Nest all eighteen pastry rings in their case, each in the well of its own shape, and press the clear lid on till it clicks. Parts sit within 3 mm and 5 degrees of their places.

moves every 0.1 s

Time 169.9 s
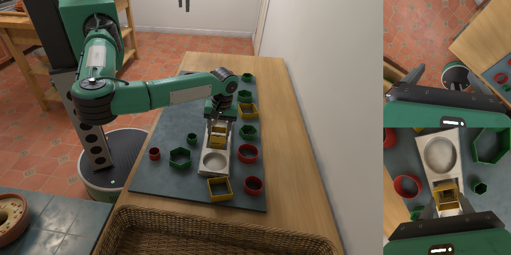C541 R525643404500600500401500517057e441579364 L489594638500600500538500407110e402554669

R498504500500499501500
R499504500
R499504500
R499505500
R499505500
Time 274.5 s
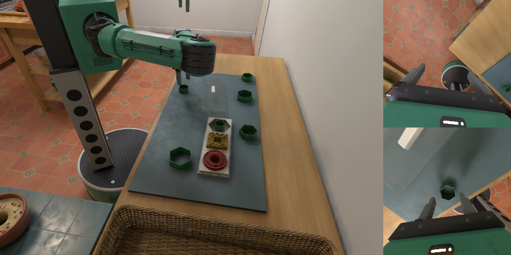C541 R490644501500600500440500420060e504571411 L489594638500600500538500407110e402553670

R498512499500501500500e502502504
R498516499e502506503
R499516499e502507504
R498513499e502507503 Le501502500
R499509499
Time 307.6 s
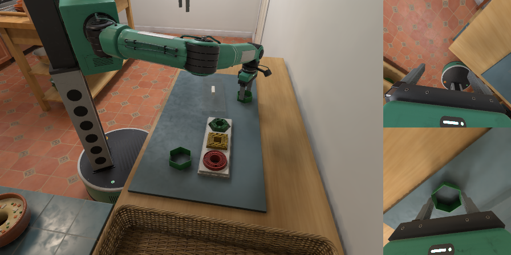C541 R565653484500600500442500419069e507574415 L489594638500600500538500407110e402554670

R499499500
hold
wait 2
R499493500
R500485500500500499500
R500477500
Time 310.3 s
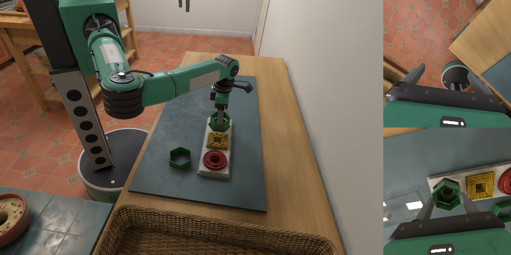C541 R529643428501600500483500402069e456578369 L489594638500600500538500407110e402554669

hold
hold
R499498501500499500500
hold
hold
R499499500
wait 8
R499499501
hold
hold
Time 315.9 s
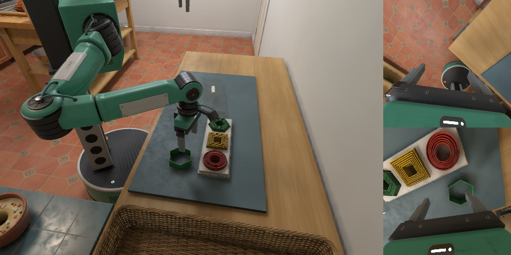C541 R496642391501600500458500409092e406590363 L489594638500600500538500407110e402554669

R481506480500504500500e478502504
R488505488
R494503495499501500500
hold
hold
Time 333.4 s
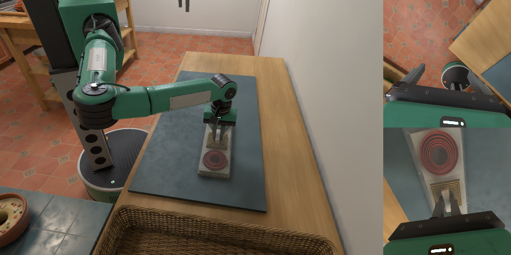C541 R525648404500600500401500517015e441582364 L489594638500600500538500407110e402554669

R499509500
R499511500
R499511501
hold
hold
R499507501
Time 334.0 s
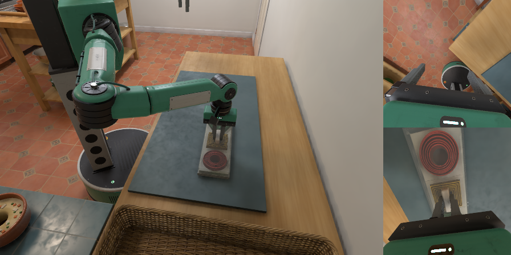C541 R525648404501600500401501517015e441582365 L489594638500600500538500407110e402554669

R499504501
R499500501
R499498501
R499497501
hold
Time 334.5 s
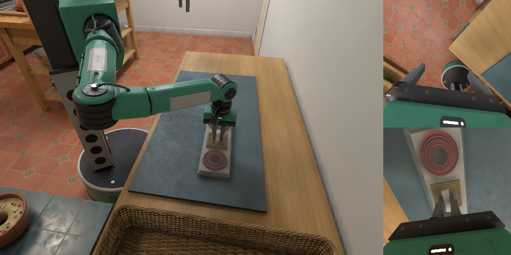C541 R525648404501600500401500517015e440583364 L489594638500600500538500407110e402554669

hold
hold
hold
R499497501500500500515
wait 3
R499500500
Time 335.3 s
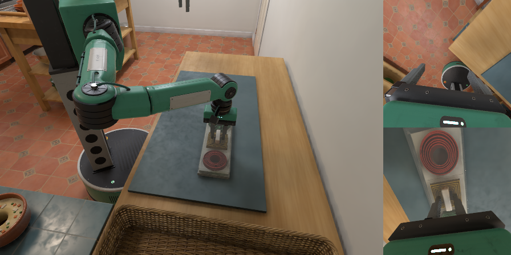C541 R525648404500600500401500517030e440582364 L489594638500600500538500407110e402554669

hold
hold
hold
R498488501
R498478501
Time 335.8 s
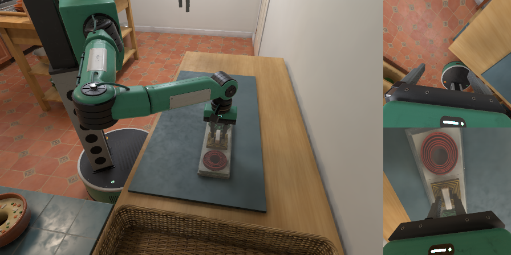C541 R525645404500600500401500517030e440582364 L489594638500600500538500407110e402554669

R495477501
R491480501
R485474502e489506498
R480466504e487509498
R478463504
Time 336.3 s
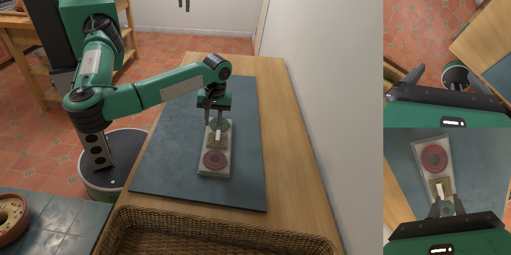C541 R518630405501600500401501517030e435585364 L489594638500600500538500407110e402554669

R480466504
R485475503
R491485502
R496493500
R498497500
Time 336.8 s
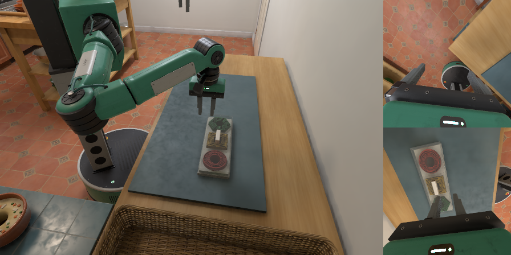C541 R513621406501600500401501517030e432586363 L489594638500600500538500407110e402554669

hold
hold
hold
hold
hold
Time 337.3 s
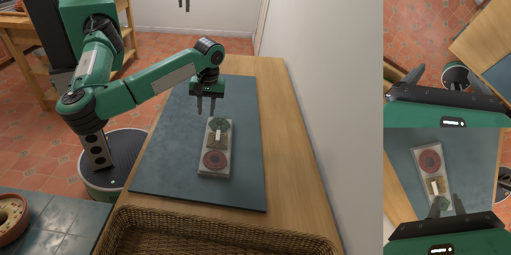C541 R512621406500600500401500517030e432586363 L489594638500600500538500407110e402554669

hold
hold
hold
hold
hold
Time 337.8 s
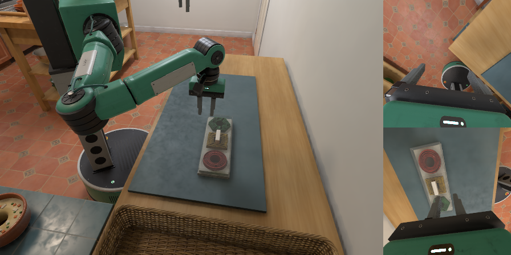C541 R512621406500600500401500517030e432586363 L489594638500600500538500407110e402554669

done
